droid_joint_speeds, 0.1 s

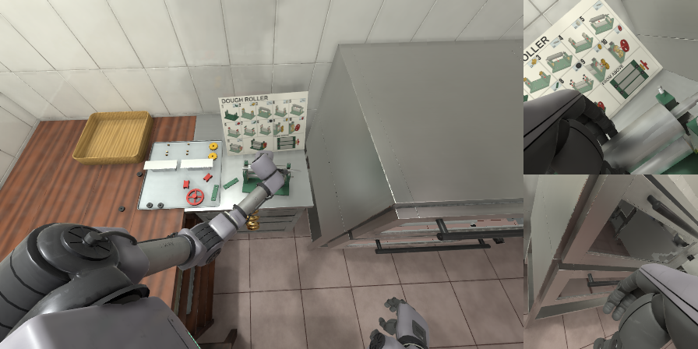R joints -15 6 126 4 -74 3, 389 -290 218, 0 0 -100, 100 0 0, 31, tips 15 24 124, 23 70 125, 5 71 126, -13 70 122, -33 71 109. L joints 15 0 71 -26 -58 47, 555 331 123, 0 0 -100, -78 -62 0, 37, tips 16 -16 125, 22 -68 126, 5 -67 125, -12 -43 55, -28 -40 51. Torso joints 746. Base. Head 43 63. Camera 206 43 939, 33 31 -89, 68 -73 0

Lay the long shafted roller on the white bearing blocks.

[0.00, -0.01, 0.00, 0.00, 0.00, 0.00, 0.67, 0.000, 0.000, 0.000, 0.000, 0.000, 0.000, 0.000, 0.000, 0.000, 0.000, 0.000, 0.000, 0.000, 0.000, 0.000, 0.00, 0.01, -0.11, -0.02, 0.10, 0.06, 0.77, 0.000, 0.000, 0.000, 0.000, 0.000, 0.000, 0.000, 0.000, 0.000, 0.000, 0.000, 0.000, 0.000, 0.000, 0.000, 0.000, 0.000, 0.000, 0.00, 0.00, 0.00]
